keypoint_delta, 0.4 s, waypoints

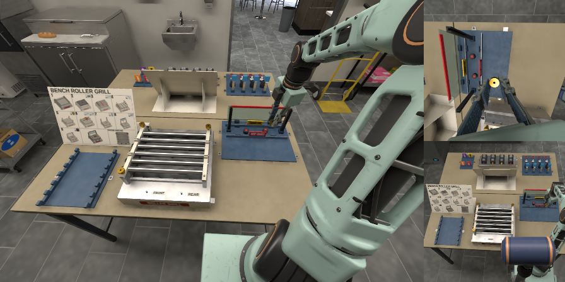R 261 484 527, -3 99 12, 27 13 -95, 25. Base. Head 3 50. Camera 716, 0 76 65, 100 0 0

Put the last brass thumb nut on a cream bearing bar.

R382510415486504475502499503 B500500500
